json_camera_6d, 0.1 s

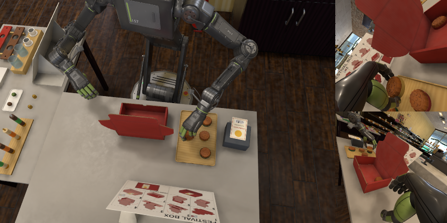R -375 -110 1241, 35 47 81, 52 63 -58, 57, tips 15 11 124, 21 83 125, 4 83 125, -12 83 121, -27 85 109. L 103 110 1199, -1 71 71, 74 -47 48, 50, tips 15 -16 125, 23 -81 125, 6 -80 125, -10 -42 56, -22 -42 51. Base. Camera 2011, -4 -43 -90
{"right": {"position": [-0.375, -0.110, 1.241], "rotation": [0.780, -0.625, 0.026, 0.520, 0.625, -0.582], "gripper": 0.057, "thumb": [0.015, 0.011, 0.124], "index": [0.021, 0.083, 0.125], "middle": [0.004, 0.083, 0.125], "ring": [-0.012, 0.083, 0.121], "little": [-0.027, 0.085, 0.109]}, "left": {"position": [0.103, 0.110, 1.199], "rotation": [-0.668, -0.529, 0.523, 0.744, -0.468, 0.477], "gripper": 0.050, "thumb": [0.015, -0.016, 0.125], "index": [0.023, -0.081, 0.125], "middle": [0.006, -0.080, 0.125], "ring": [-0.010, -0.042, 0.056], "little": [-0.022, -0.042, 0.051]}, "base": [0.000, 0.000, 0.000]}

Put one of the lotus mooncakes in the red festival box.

{"right": {"position": [-0.375, -0.110, 1.241], "rotation": [0.780, -0.625, 0.025, 0.519, 0.625, -0.583], "gripper": 0.057, "thumb": [0.015, 0.011, 0.124], "index": [0.021, 0.083, 0.125], "middle": [0.004, 0.083, 0.125], "ring": [-0.012, 0.082, 0.122], "little": [-0.027, 0.085, 0.109]}, "left": {"position": [0.073, 0.068, 1.203], "rotation": [-0.659, -0.537, 0.526, 0.752, -0.451, 0.482], "gripper": 0.035, "thumb": [0.016, -0.030, 0.122], "index": [0.023, -0.074, 0.125], "middle": [0.006, -0.072, 0.124], "ring": [-0.011, -0.042, 0.057], "little": [-0.021, -0.042, 0.051]}, "base": [0.000, 0.000, 0.000]}
